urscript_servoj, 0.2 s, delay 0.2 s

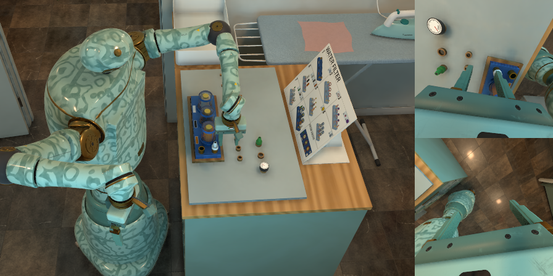R joints 27 128 -10 112 163 -109 46, 306 -456 1232, 1 0 -100, 0 -100 0, 110. L joints 111 24 -114 99 126 -85 24, 467 98 1003, 0 0 -100, -94 -34 0, 49. Torso joints 357. Base. Camera 673 -1069 2427, -15 62 -77, 96 27 3
servoj([0.4668, 2.2409, -0.1676, 1.9534, 2.8470, -1.8946, 0.8062]) # right
rq_move(0) # right
servoj([1.9296, 0.4216, -1.9820, 1.7254, 2.1915, -1.4768, 0.4252]) # left
rq_move(142) # left
set_torso([0.357])
set_base([0.000, 0.000, 0.0000])

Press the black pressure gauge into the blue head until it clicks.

servoj([0.4678, 2.2410, -0.1684, 1.9533, 2.8475, -1.8950, 0.8060]) # right
servoj([1.7540, 0.2046, -1.9035, 1.0767, 2.2606, -1.5897, 0.0802]) # left
set_base([0.000, 0.000, -0.0001])
